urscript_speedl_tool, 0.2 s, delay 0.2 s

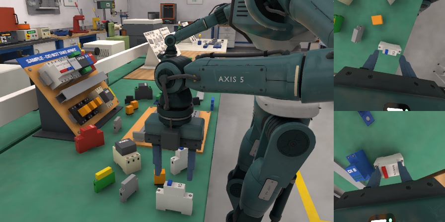R 23 358 1406, 1 100 0, -85 0 52, 44. L 15 316 449, 0 100 1, 97 1 -25, 58. Base. Camera 420, 0 37 93, 100 0 0

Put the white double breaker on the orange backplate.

speedl(in_tool([-0.001, -0.001, -0.120, 0.00, 0.00, 0.00]), a=5) # right
rq_move(174) # right
speedl(in_tool([0.000, 0.000, 0.000, 0.00, 0.00, 0.00]), a=5) # left
rq_move(121) # left
set_base([0.000, 0.000, 0.00])
